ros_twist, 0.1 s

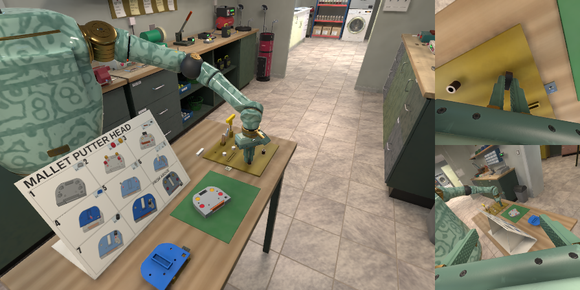R 347 -283 432, 23 94 -26, 95 -28 -14, 110. L 412 593 22, 0 0 -100, -32 -95 0, 11. Base. Camera 939 -11 622, -64 53 -56, 65 76 -1

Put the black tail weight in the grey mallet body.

right_twist: {linear: {x: 0.000, y: 0.000, z: 0.000}, angular: {x: 0.00, y: 0.00, z: 0.00}}
right_gripper: {position: 0.110}
left_twist: {linear: {x: 0.002, y: 0.000, z: 0.032}, angular: {x: 0.00, y: 0.00, z: 0.00}}
left_gripper: {position: 0.009}
cmd_vel: {linear: {x: 0.000, y: 0.000}, angular: {z: 0.00}}
